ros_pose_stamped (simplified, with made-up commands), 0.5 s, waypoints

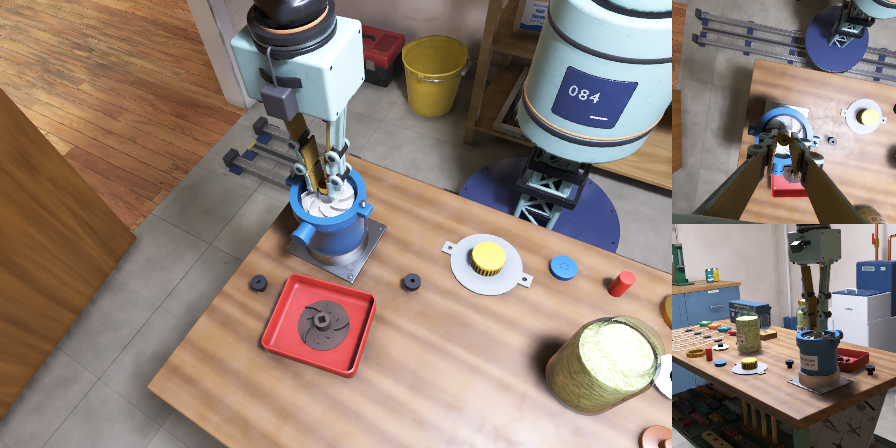R 632 -297 977, 0 0 -100, -5 100 0, 22. Camera 955 -18 1481, -43 -36 -83, -51 85 -11
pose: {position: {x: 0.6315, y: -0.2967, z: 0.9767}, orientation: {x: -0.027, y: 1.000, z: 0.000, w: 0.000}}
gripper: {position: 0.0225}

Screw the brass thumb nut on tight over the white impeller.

pose: {position: {x: 0.6315, y: -0.2967, z: 0.9767}, orientation: {x: 0.378, y: 0.926, z: 0.000, w: 0.000}}
gripper: {position: 0.0000}
